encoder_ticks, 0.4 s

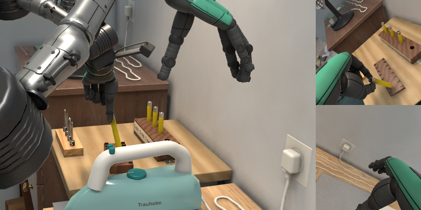R joints 107 36 -58 88 -116 100 -138, 596 -156 1141, 0 0 -100, 100 0 0, 96, tips 15 -12 123, 21 106 124, 4 106 125, -13 107 122, -28 104 102. L joints 128 41 -116 107 83 -107 146, 508 233 943, 8 0 -100, -7 -100 -1, 1, tips 15 -34 124, 16 -57 125, 7 -44 72, -10 -40 64, -21 -39 58. Torso joints 190. Base. Camera 369 -829 1311, 22 93 -30, 97 -22 4
3264,2454,1389,3046,730,3190,483,96,15,-12,123,21,106,124,4,106,125,-13,107,122,-28,104,102,3502,2517,731,3268,2988,835,3713,1,15,-34,124,16,-57,125,7,-44,72,-10,-40,64,-21,-39,58,190,0,0,2048

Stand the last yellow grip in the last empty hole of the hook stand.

3263,2455,1388,3047,730,3190,484,96,15,-12,123,21,106,124,4,106,125,-13,107,122,-28,104,102,3485,2464,710,3087,2938,889,3403,0,16,-38,123,16,-54,124,7,-44,71,-10,-41,63,-21,-39,57,190,0,0,2048
